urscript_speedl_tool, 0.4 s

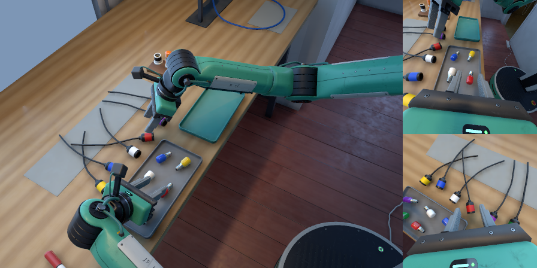R -151 697 577, -50 86 -8, -15 0 99, 45. L -119 702 374, 43 58 69, 84 2 -54, 39. Camera 1578, 0 80 61, 100 0 0

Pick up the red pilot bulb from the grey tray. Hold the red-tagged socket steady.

speedl(in_tool([-0.012, -0.002, 0.042, -0.04, -0.15, 0.05]), a=5) # right
rq_move(150) # right
speedl(in_tool([-0.015, 0.001, 0.028, -0.14, -0.04, 0.05]), a=5) # left
rq_move(165) # left
